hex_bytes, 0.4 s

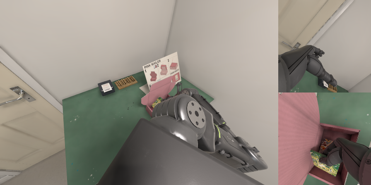R 175 544 413, -88 46 16, 48 82 30, 3, tips 13 28 105, 18 44 106, 4 44 105, -11 42 102, -23 41 91. L -488 233 147, 65 3 76, 76 5 -65, 81, tips 13 10 103, 18 -89 104, 3 -89 105, -11 -90 102, -24 -88 86. Base. Head -58 47. Camera 650, 0 74 68, 100 0 0

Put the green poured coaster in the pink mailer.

7E18598418047F780BFFF8008008008008008008008008008008008008008008008008017FC800800800000800800800800800800800800800800800800800800800800800800800800
